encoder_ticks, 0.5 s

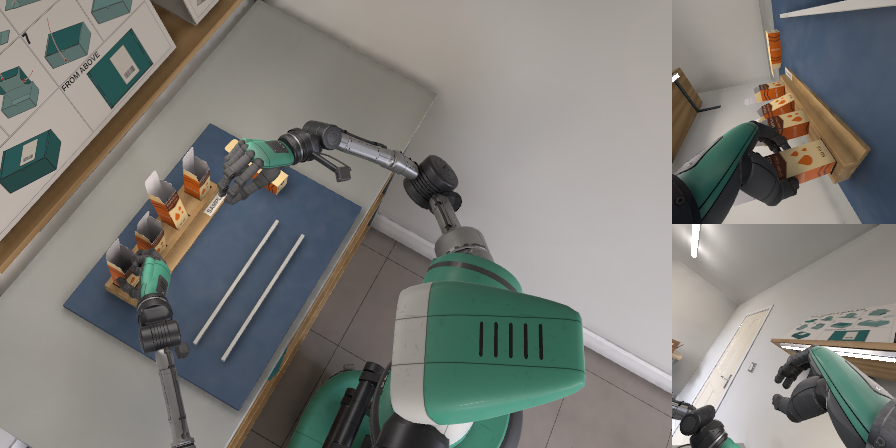R joints 64 56 -28 106 129 -35 -30, 533 -113 1250, 32 83 -45, 32 35 88, 14, tips 15 32 124, 24 61 125, 6 61 125, -10 40 66, -22 39 60. L joints 79 32 -70 84 69 -31 -66, 694 9 974, 85 -8 -52, 8 100 -2, 37, tips 15 -21 124, 25 -73 125, 6 -73 125, -11 -43 56, -22 -41 51. Torso joints 221. Base. Camera 273 420 2336, 6 -47 -88, -90 -41 16
2779,2682,1729,3254,3510,1651,1702,14,15,32,124,24,61,125,6,61,125,-10,40,66,-22,39,60,2945,2410,1249,3001,2834,1700,1300,37,15,-21,124,25,-73,125,6,-73,125,-11,-43,56,-22,-41,51,221,0,0,2048

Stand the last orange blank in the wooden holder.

2779,2682,1729,3254,3510,1651,1702,14,15,33,125,24,61,125,6,61,126,-10,40,66,-21,39,60,2923,2407,1243,2990,2827,1725,1288,22,17,-38,120,24,-65,123,6,-65,123,-10,-43,56,-21,-41,51,221,0,0,2048
